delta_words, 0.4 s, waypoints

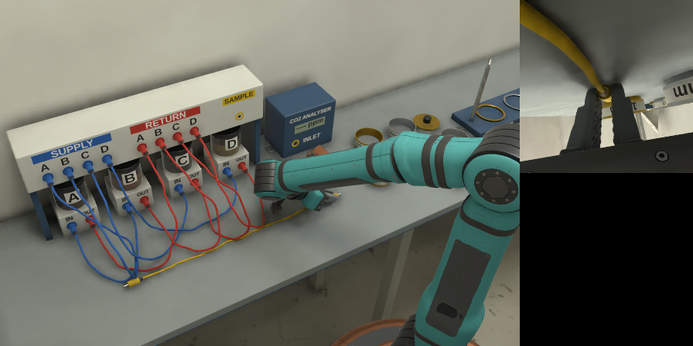R 190 1041 1070, 70 60 38, -48 0 88, 11. Camera 1056, 0 67 74, 100 -1 0

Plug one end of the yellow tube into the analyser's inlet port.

R right 62 up 121 near 72 ccw 21 close 11
